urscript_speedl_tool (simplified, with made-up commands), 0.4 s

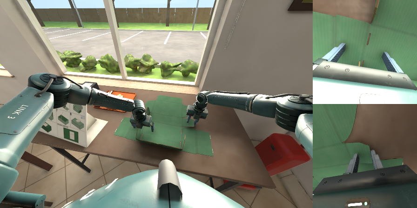R 229 539 431, -8 100 3, 97 9 -23, 36. L -82 553 392, 4 99 14, 97 0 -23, 110. Base. Head 5 42. Camera 569, 0 67 75, 100 0 0

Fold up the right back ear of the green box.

right: speedl(in_tool([-0.001, -0.075, -0.072, 0.00, 0.00, 0.00]), a=5)
right: rq_move(175)
left: speedl(in_tool([0.000, 0.000, 0.000, 0.00, 0.00, 0.00]), a=5)
left: rq_move(0)
set_base([0.000, 0.000, 0.000])
set_head([0.00, 0.00])
